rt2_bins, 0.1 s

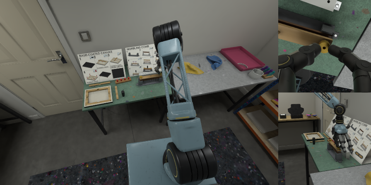R 857 -142 128, 0 0 -100, 33 -94 0, 12, tips 0 -19 175, 30 106 171, 0 17 177, -30 110 169. Camera 14 193 954, 60 -8 -80, -14 -99 0

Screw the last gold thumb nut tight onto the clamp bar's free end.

0 128 128 128 128 127 95 254 128 128 128 128 128 128 128 128 128 128 128 128
